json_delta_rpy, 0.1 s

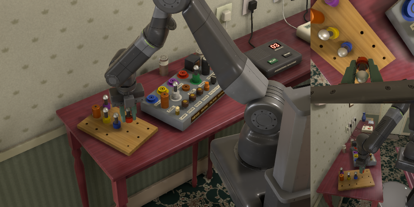R 376 345 874, 0 0 -100, -2 -100 0, 26. Camera -954 607 2025, 75 -20 -63, -28 -96 -3

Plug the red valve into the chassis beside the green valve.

{"arm": {"position": {"x": 11.9, "y": -16.1, "z": 9.8}, "rotation": {"roll": 0.1, "pitch": 0.0, "yaw": -0.7}, "grip": 0.16}}
